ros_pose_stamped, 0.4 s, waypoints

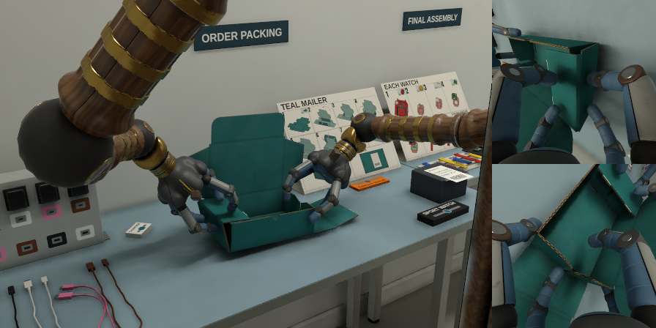R 637 -112 61, 5 77 -64, 100 -7 -1, 153, tips 0 -80 179, 45 0 179, -1 92 180, -42 1 179. L 652 122 96, 1 -62 -78, -68 57 -46, 69, tips 0 41 177, 46 -2 174, 2 -47 173, -47 2 175. Base. Camera -293 558 590, 82 -46 -34, -50 -87 -4
right_pose: {position: {x: 0.6369, y: -0.1119, z: 0.0610}, orientation: {x: -0.663, y: -0.616, z: -0.307, w: 0.293}}
right_gripper: {position: 0.1526}
right_thumb: {thumb_x: 0.0000, thumb_y: -0.0798, thumb_z: 0.1791}
right_index: {index_x: 0.0448, index_y: 0.0000, index_z: 0.1790}
right_middle: {middle_x: -0.0007, middle_y: 0.0924, middle_z: 0.1796}
right_ring: {ring_x: -0.0419, ring_y: 0.0015, ring_z: 0.1794}
left_pose: {position: {x: 0.6519, y: 0.1225, z: 0.0962}, orientation: {x: 0.344, y: -0.880, z: 0.308, w: 0.113}}
left_gripper: {position: 0.0691}
left_thumb: {thumb_x: 0.0000, thumb_y: 0.0415, thumb_z: 0.1772}
left_index: {index_x: 0.0460, index_y: -0.0021, index_z: 0.1736}
left_middle: {middle_x: 0.0017, middle_y: -0.0472, middle_z: 0.1731}
left_ring: {ring_x: -0.0470, ring_y: 0.0016, ring_z: 0.1747}
base: {forward: 0.0000, left: 0.0000, turn_left: 0.000}

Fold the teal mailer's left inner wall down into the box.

right_pose: {position: {x: 0.6370, y: -0.1114, z: 0.0612}, orientation: {x: -0.664, y: -0.615, z: -0.309, w: 0.293}}
right_gripper: {position: 0.1380}
right_thumb: {thumb_x: 0.0000, thumb_y: -0.0755, thumb_z: 0.1792}
right_index: {index_x: 0.0446, index_y: 0.0000, index_z: 0.1784}
right_middle: {middle_x: 0.0000, middle_y: 0.0852, middle_z: 0.1808}
right_ring: {ring_x: -0.0425, ring_y: 0.0017, ring_z: 0.1786}
left_pose: {position: {x: 0.6492, y: 0.1295, z: 0.0888}, orientation: {x: 0.347, y: -0.889, z: 0.280, w: 0.102}}
left_gripper: {position: 0.0706}
left_thumb: {thumb_x: 0.0000, thumb_y: 0.0470, thumb_z: 0.1792}
left_index: {index_x: 0.0416, index_y: 0.0002, index_z: 0.1786}
left_middle: {middle_x: 0.0003, middle_y: -0.0420, middle_z: 0.1786}
left_ring: {ring_x: -0.0402, ring_y: 0.0002, ring_z: 0.1787}
base: {forward: 0.0001, left: -0.0001, turn_left: -0.001}
